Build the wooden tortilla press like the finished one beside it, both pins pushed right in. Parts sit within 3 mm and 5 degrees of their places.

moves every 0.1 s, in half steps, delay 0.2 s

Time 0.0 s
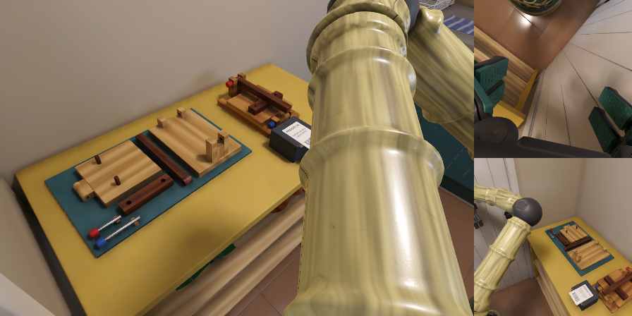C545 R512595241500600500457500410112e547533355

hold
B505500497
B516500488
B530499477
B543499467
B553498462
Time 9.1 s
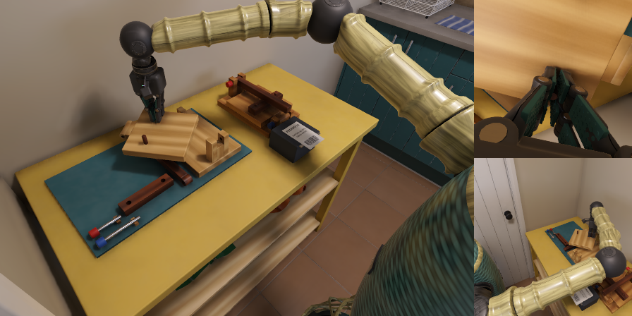C545 R449635433504600506402503521005e563565441

R593484546503558500500
R581494538503552500500
R565506529503542500500
R538516517501526498500
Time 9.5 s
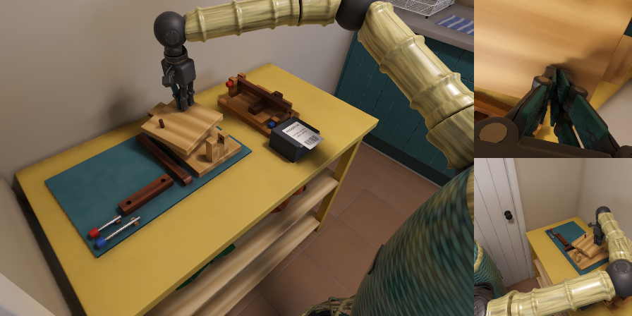C545 R469632443507599508420501560005e581559449

R518522507
R504514501500502500500
hold
hold
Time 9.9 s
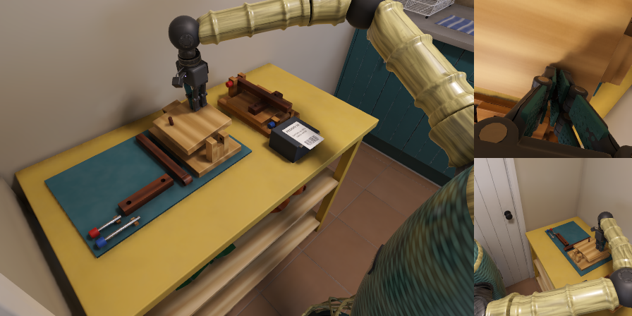C545 R476636447509599509431500572005e589559452

R500504497494500500500
R498514496493500502500
R495516496
R497510495
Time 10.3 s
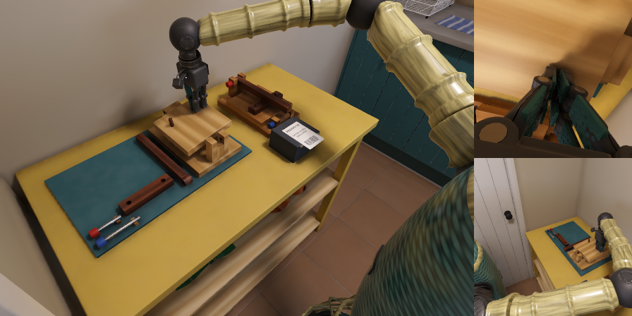C545 R476637447509599507431501572005e589560452

R498510496495500503500
R501514498491500508500
R505520504488500511500
R506526505488498511500
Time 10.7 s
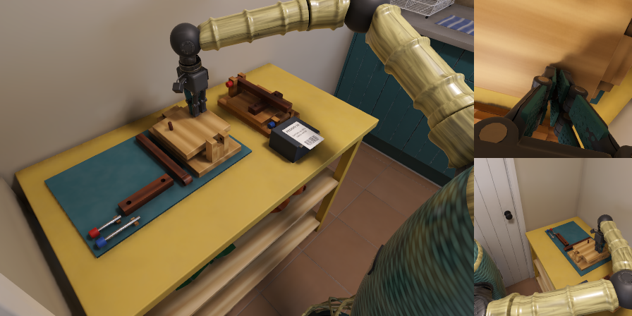C545 R476641446507600505431501572005e589562453

R503524503492500509500
R503516500496500505500
R501508498
hold
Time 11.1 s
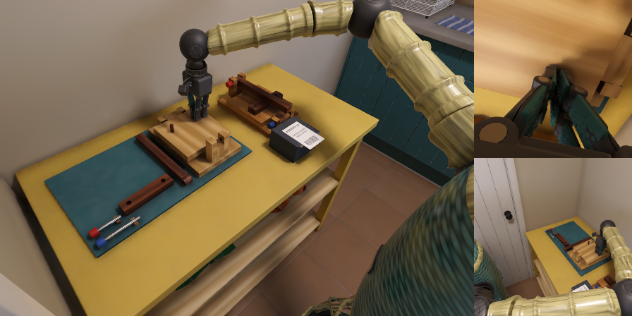C545 R477647447500600499431501572005e594567456

hold
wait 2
R500498497
hold
R500502500500500500528
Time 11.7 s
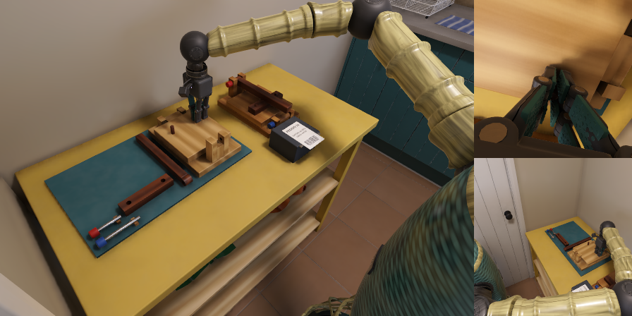C545 R477648447500600499431501572005e594568456

R500500500
hold
hold
hold
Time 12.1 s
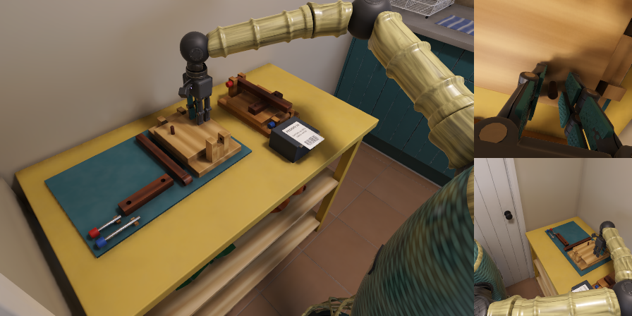C545 R477648447500600499431501572033e594568456

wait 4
R500502497
hold
hold
hold
R498484499
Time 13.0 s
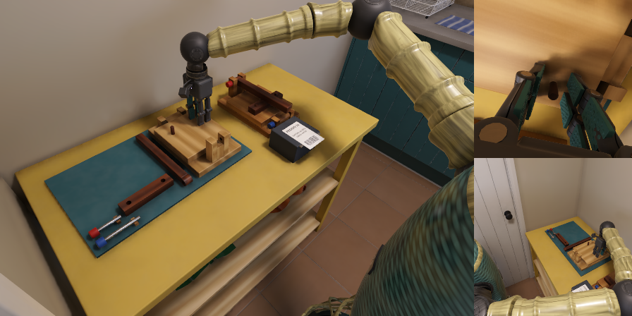C545 R477648447500600499431501572034e594568456

R498464499
R497434492
R493418478500500500514
R478430446e481470486
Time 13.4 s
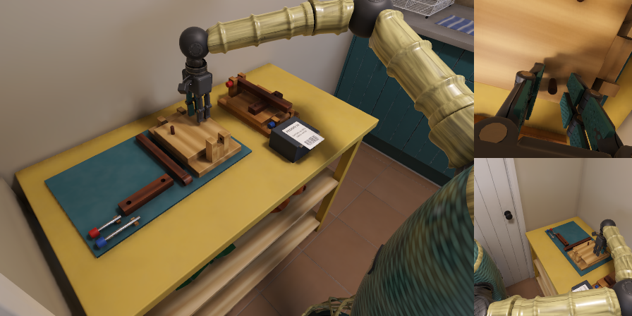C545 R477643447500600499431501572034e594566456

R464460413e459480480
R454498397
R454522391500498500500
R454534391
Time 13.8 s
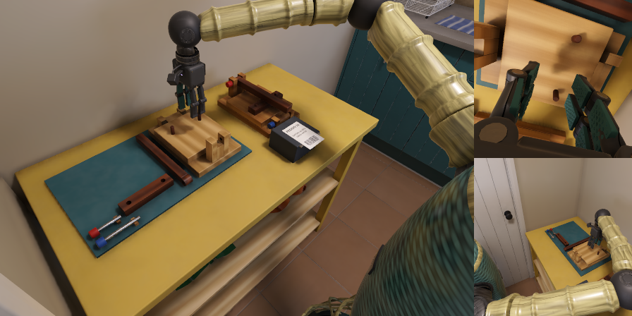C545 R471631434500600499431501572048e590560452

R454534391
R454534391500498500500
R455534393
R455536393
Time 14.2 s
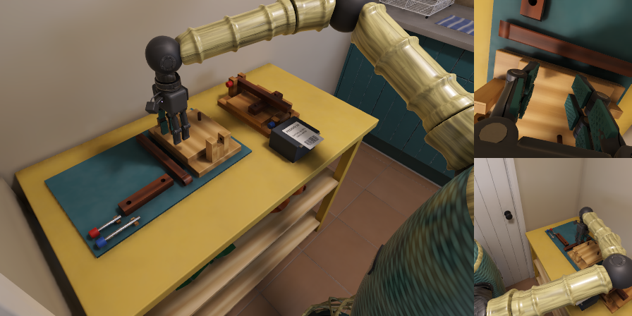C545 R462637413500600499430501571048e575559446

R455534393
R459530401502498501500e432518460
R464528411e439516461
R474522435
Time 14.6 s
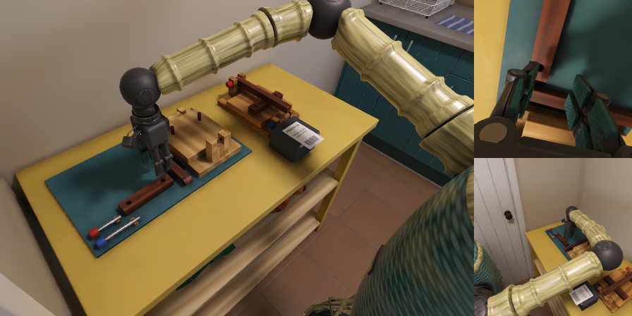C545 R452645390501600500429501571048e559561437

R483512459
R492504482
R498502496
hold
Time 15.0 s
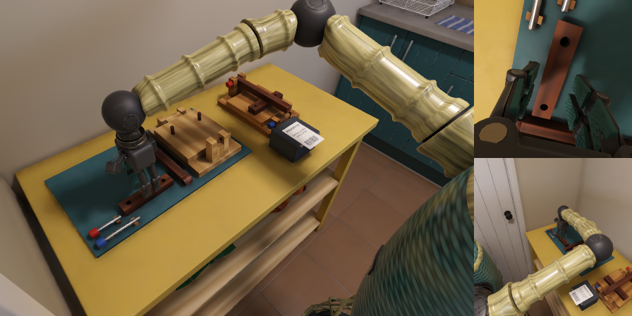C545 R446650375500600501429500570048e548563430

hold
R500508500
R499518502
R499528502
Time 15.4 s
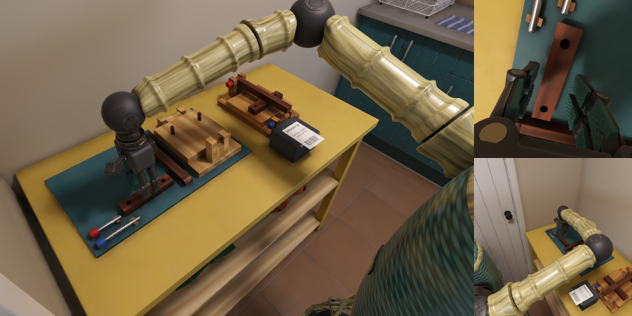C545 R446650374500600500429500570048e548563429

R500534500
R501532498
R500522500
hold
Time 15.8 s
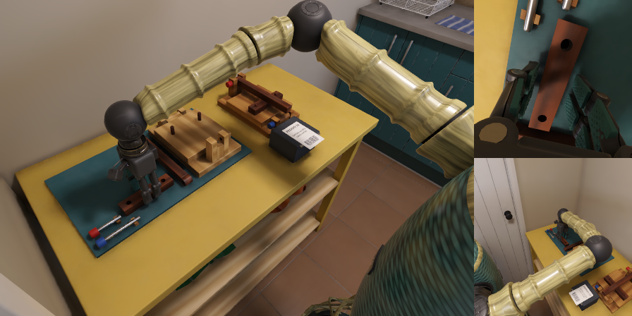C545 R445657374500600500429500570048e547566430

R500502500
R501500498500500500460
R501500498500500500460
R500500500500500500460
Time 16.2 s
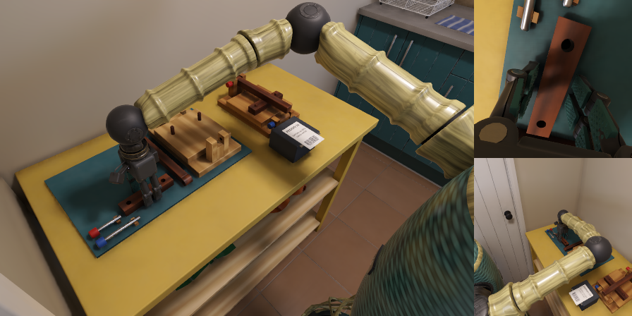C545 R445659375500600500429500570048e546568430

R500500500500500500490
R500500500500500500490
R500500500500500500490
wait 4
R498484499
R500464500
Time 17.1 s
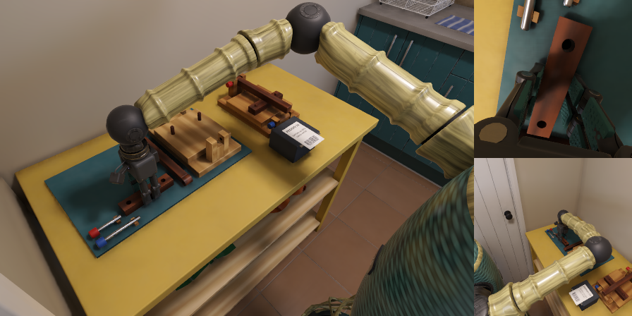C545 R446659375500600500429500570033e547568430

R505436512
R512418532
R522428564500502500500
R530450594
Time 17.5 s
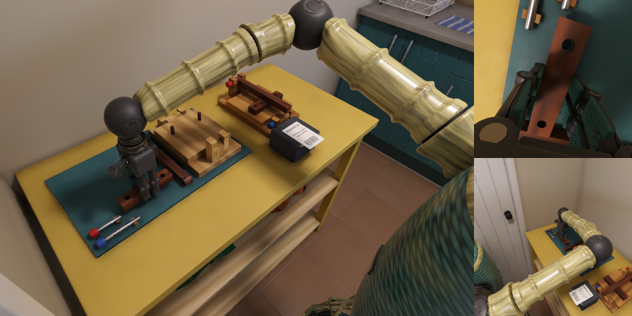C545 R446651376500600500429500570034e548564430

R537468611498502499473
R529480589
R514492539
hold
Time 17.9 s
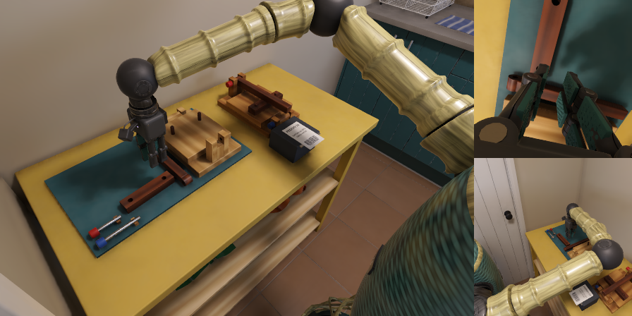C545 R452639394500600500429500571024e561559438

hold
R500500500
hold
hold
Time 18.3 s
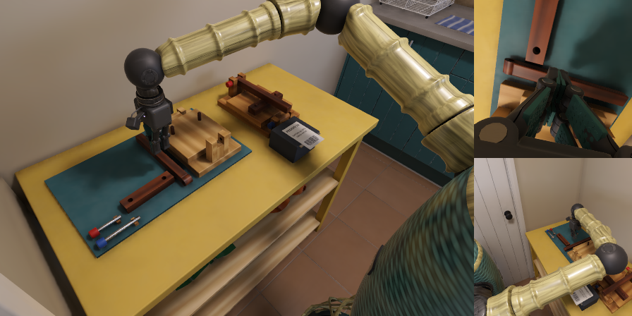C545 R453638399500600500430500571000e564559440

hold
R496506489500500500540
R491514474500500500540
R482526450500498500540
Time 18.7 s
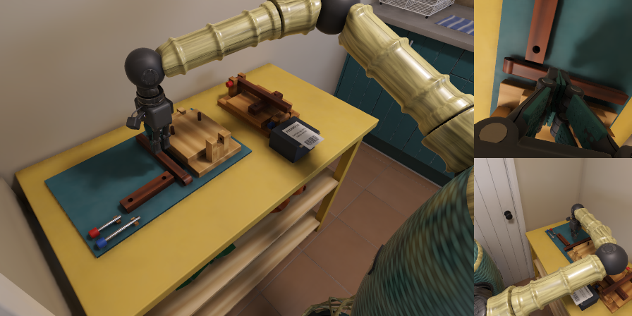C545 R454638399500600500430500571000e564559440

R477534432500496500529
R473538424
R475536428502498501500
R482528445
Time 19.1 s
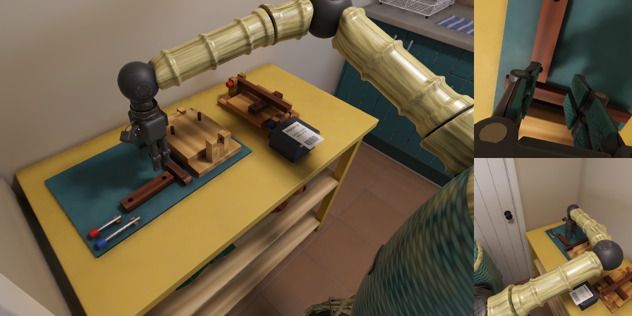C545 R450643389500600500429500570047e558560436

R489518464500498500500
R493508483
hold
R500498500
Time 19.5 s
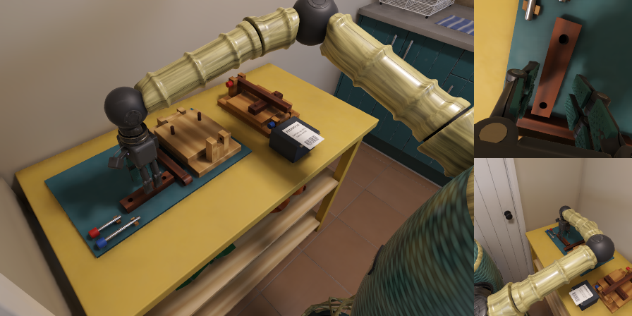C545 R446650377500600501428500569048e549563430

hold
hold
hold
R502508501
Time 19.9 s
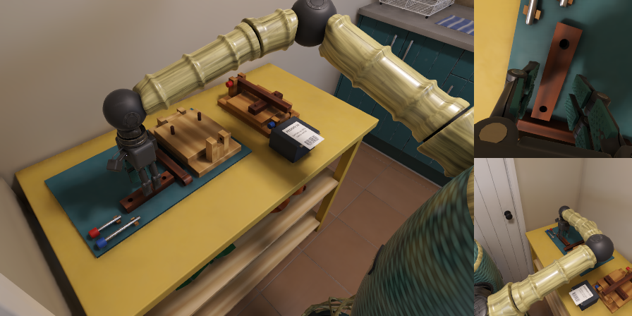C545 R446650377500600500428500569048e549563430

R502518501
R500530500
R501536498
R501532498
R500522500
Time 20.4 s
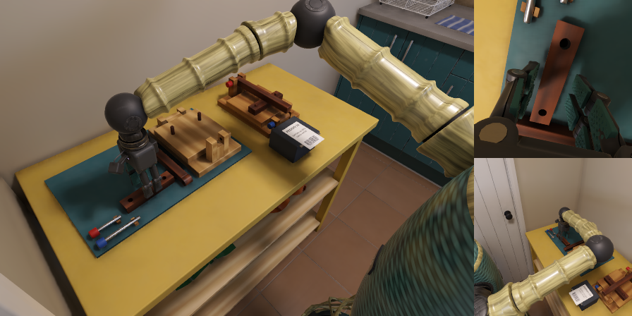C545 R446654377500600500428500569048e548564430

hold
R500502500
R500500500500500500460
R500500500500500500460
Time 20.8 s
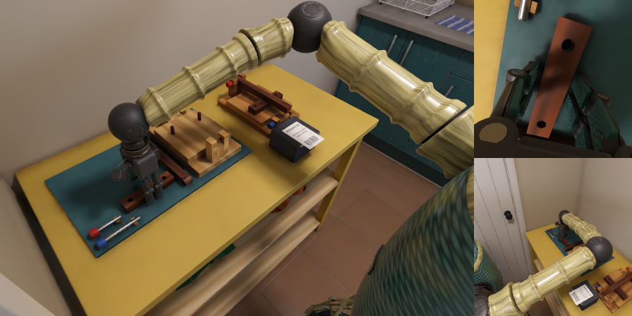C545 R446659377500600500428500569048e547567430

R500500500500500500460
R500500500500500500490
R501500498500500500490
R501500498500500500490
hold
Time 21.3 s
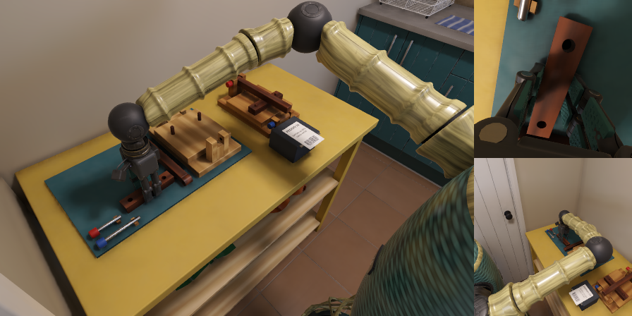C545 R446659377500600500428500569033e547567430

hold
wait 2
R500484500
R500466503
R504438511
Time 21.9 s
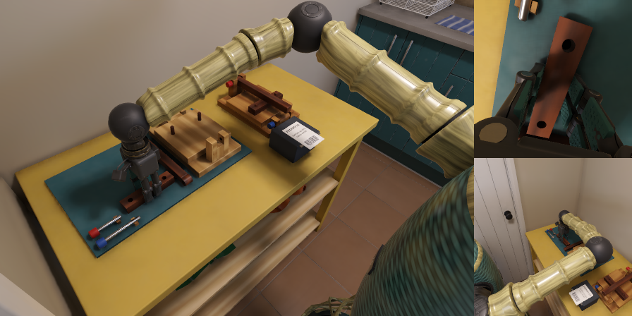C545 R446659377500600500428500569033e548567430

R511420528500502500500
R521426561
R531446590500502500500
R535464607
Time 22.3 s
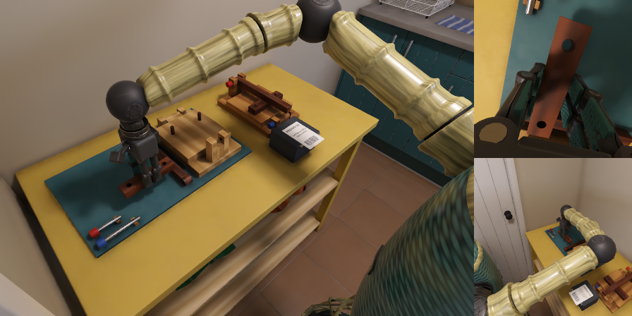C545 R447647380500600500428500569033e552561432

R537472611500502500500
R538476609501504498500
R538476609e564504536
R538476609500502500500
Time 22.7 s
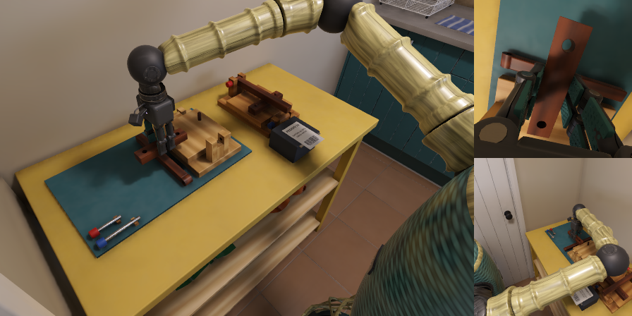C545 R455637404500600500429500571033e566558441

R538478609500502500500
R533488600
R527502584503502500500
R517518551
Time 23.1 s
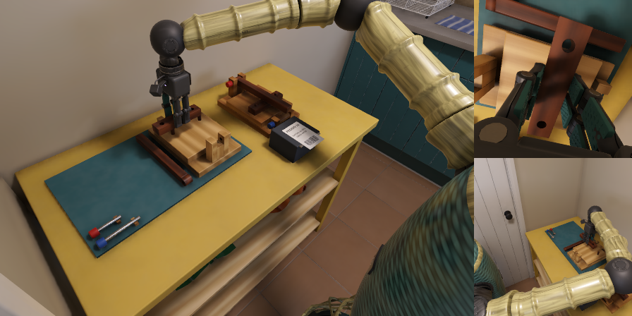C545 R464632428500600499430500572033e580559448

R507526519
R500520503
hold
hold
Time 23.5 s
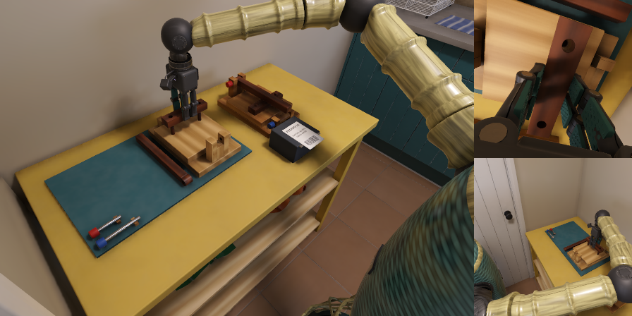C545 R467636438500600500431500572033e585561451

R501498498
hold
hold
R500506497
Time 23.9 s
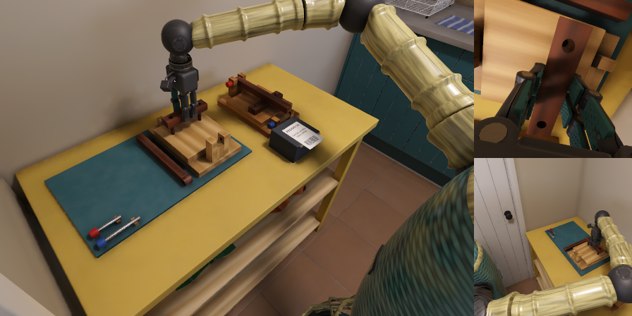C545 R467637438500600500431499572033e585562451

R500514497
R500518497
R500518500
R500522500
R500526500
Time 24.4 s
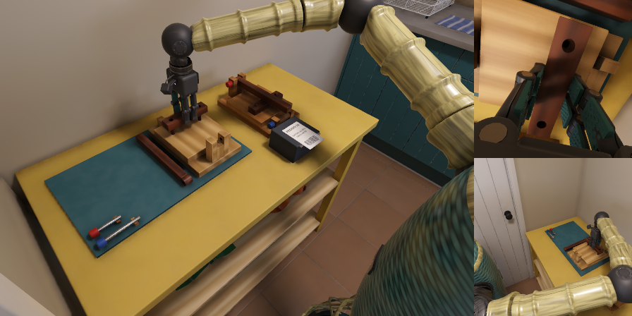C545 R467639438500600500431500572033e585563451

R500524497
R500520497
hold
R500504500
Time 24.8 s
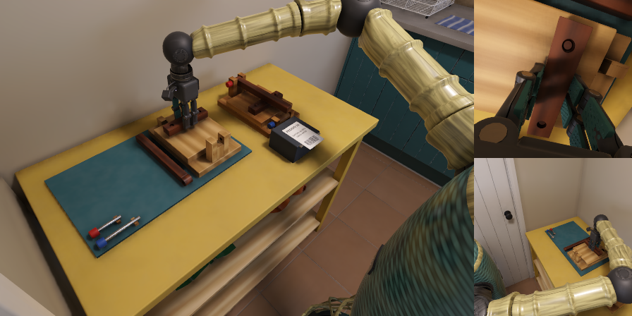C545 R467645438500600500431500572033e584565452

hold
hold
hold
R500500500
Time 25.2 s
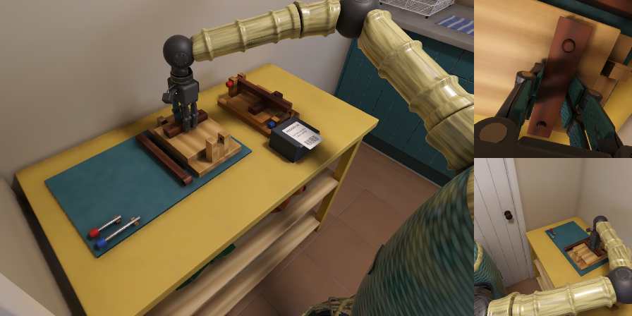C545 R467646438500600500431500572033e584566452

hold
R500502500500500500514
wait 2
R501500498
hold
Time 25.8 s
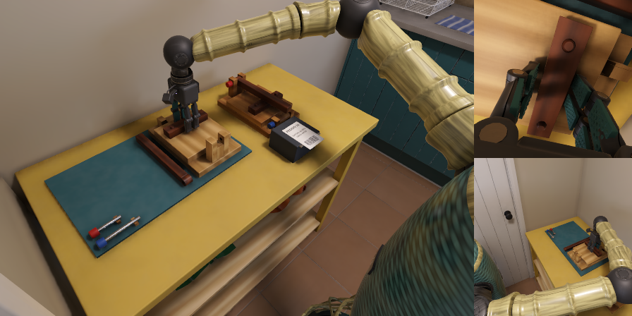C545 R467647438500600500431500572047e584566452

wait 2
R498486499
R500468497500502500500
R498450487500514500500
R495442472500532500491
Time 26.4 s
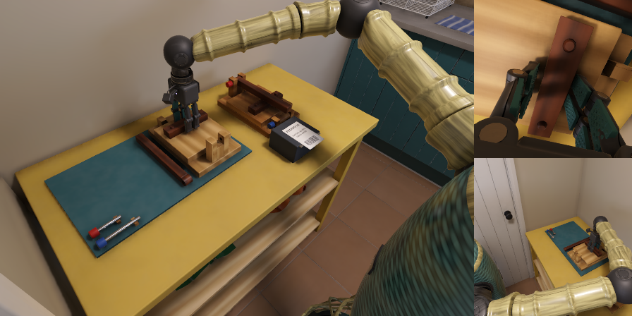C545 R467646438500600500431500572047e584565452

R490456454500554500500
R487478439498570499500
R485496432498578499500e472480481
R485502432500580500500
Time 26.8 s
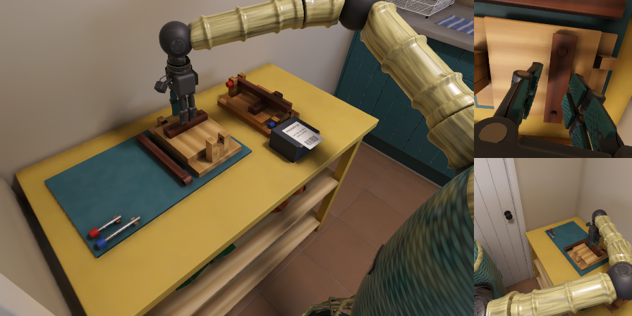C545 R466636432500600501450499587039e583559449

R485502432500580500500
R486502430499582502500
R485506432500582500500
R487508436500578500500
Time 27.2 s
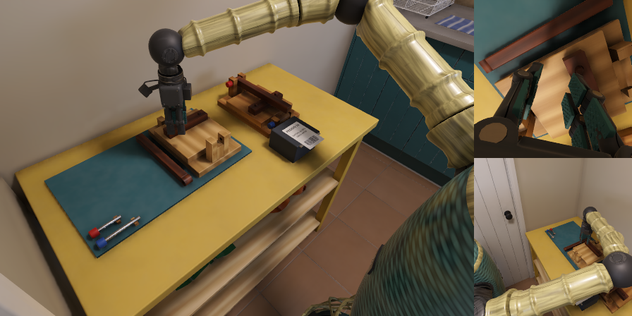C545 R463635418500600500507500600038e577553445

R489518443499568502500
R492528454499554502500
R495532472500534500500
R498530487500516500500
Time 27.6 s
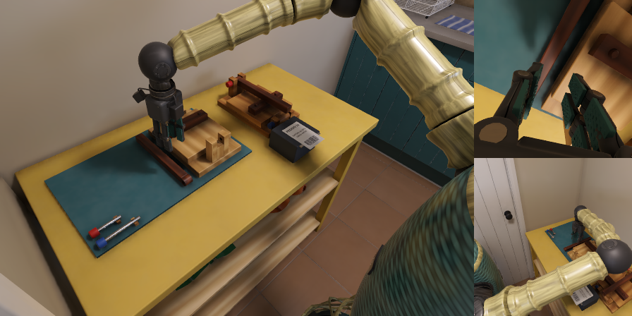C545 R460637405500600501555499583038e570547438

R498518496
hold
hold
hold
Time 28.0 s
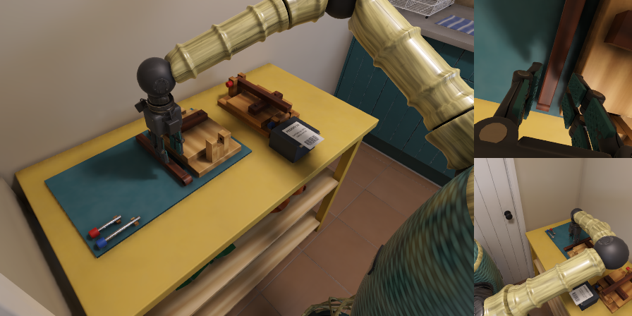C545 R459644400500600501572500569039e567548437

R500508500
R500518500500498500500
R498532499
R498540499
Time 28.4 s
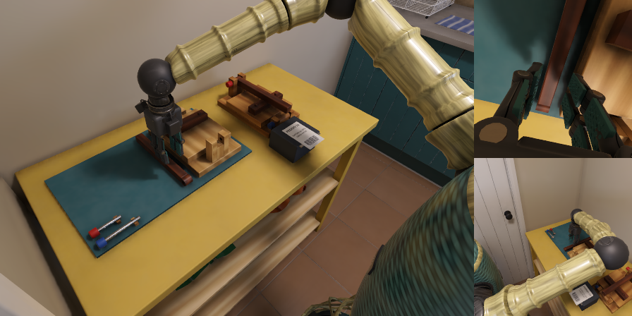C545 R459644400500600500572500569038e566548437

R500544500
R500540500
R501532498
R500522497
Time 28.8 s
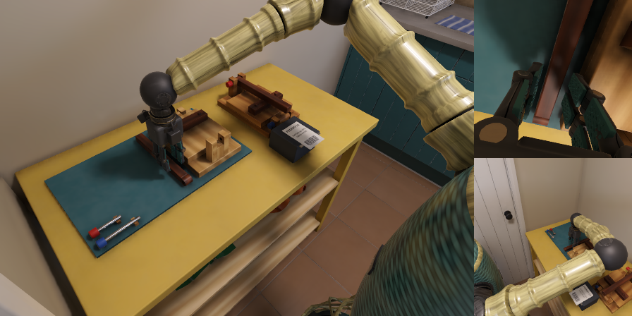C545 R459654400500600500572500570038e564552437

R500512500
hold
hold
R501498498500500500462
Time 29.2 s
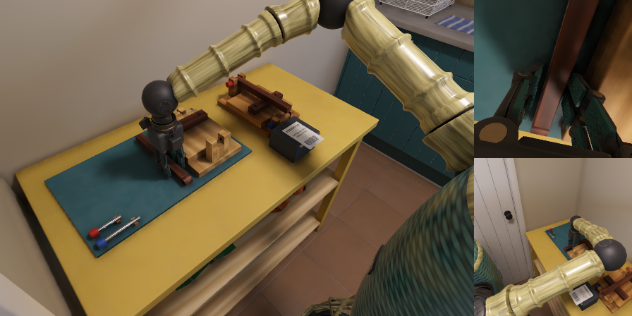C545 R459658400500600500572500570038e563555438

hold
hold
hold
hold
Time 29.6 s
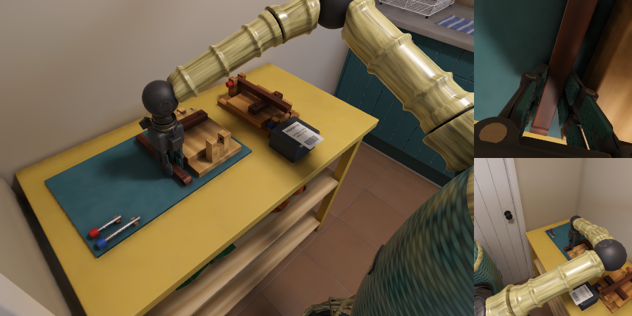C545 R459658400500600500572500570025e563554438

hold
R498488499
R498472499
R500446500
R502426501
R506408505501500498500
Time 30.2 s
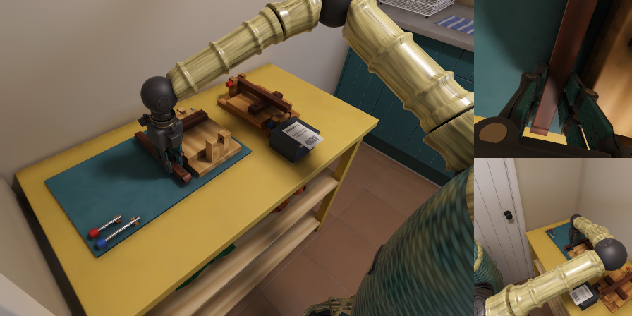C545 R459654400500600500572500570026e564553437

R514402515503500497500e531462501
R532412533504500495500e542464507
R549432553507500492500e552466510
R562456566509500489500
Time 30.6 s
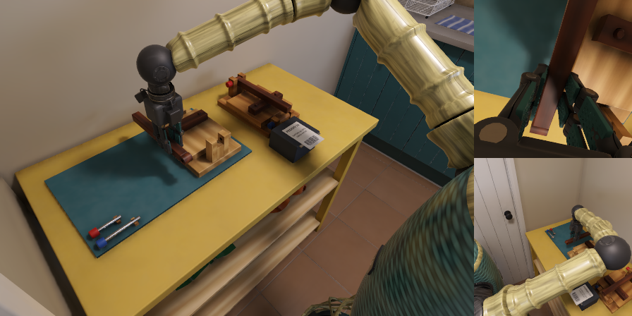C545 R461634402501600501572498570026e569545437

R566478573510500488500
R562494566509500489500
R552506556509500492500
R531516535507500495500
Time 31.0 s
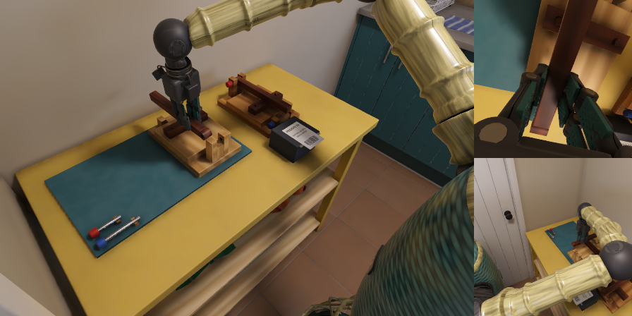C545 R473626415507600507571490569026e581539440

R512522513
R503516503501500498500
R500506500501500498500
hold
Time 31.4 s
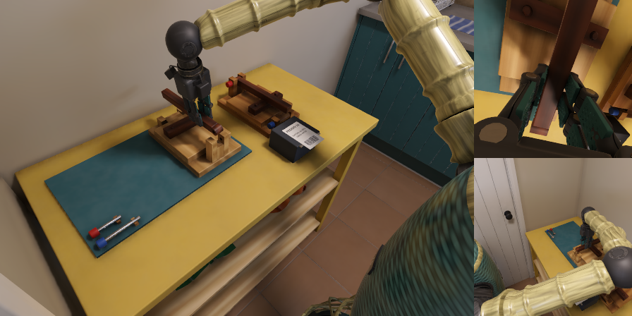C545 R480630423511599511571485569026e586539442

hold
R501508498502500501500
R501514498
R498512496
